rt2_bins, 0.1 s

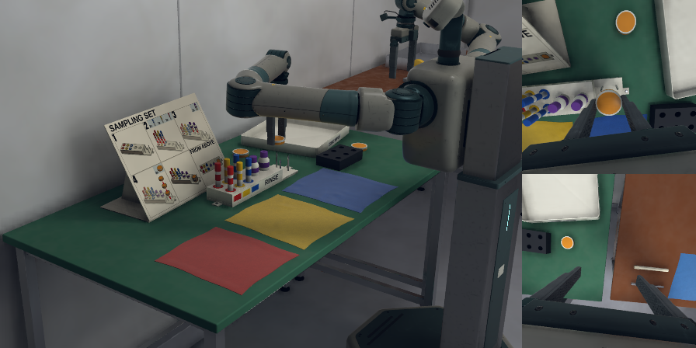R 419 -430 258, 0 0 -100, 0 -100 0, 128. L 557 156 121, 0 0 -100, 9 -100 0, 56. Base. Camera -820 2006 899, 57 -73 -36, -79 -62 1

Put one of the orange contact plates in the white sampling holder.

0 128 128 128 128 128 128 0 127 127 121 128 128 127 152 128 128 128
